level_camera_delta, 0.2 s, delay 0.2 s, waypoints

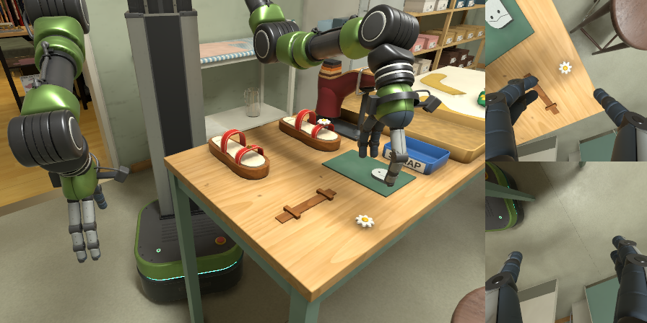R -294 415 476, 0 100 0, 21 0 -98, 126, tips 0 -75 146, 12 74 147, -12 74 147. L 254 304 518, 0 100 0, 4 0 -100, 81, tips 0 49 146, 12 -49 146, -12 -49 146. Base. Camera 455, -1 50 87, 100 1 0

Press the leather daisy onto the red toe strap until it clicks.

R500538500500500500500 L500538500500500500501t500501500i500500500m500500500 B501500500
